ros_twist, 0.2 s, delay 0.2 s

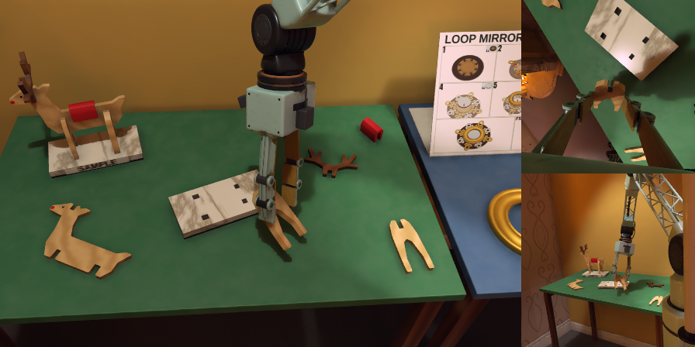R 629 -449 112, 2 38 -92, -61 -73 -32, 71. Camera 713 158 856, -5 -68 -73, -100 7 1

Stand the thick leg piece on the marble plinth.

twist: {linear: {x: 0.080, y: -0.033, z: 0.021}, angular: {x: -0.26, y: -0.47, z: 0.43}}
gripper: {position: 0.062}
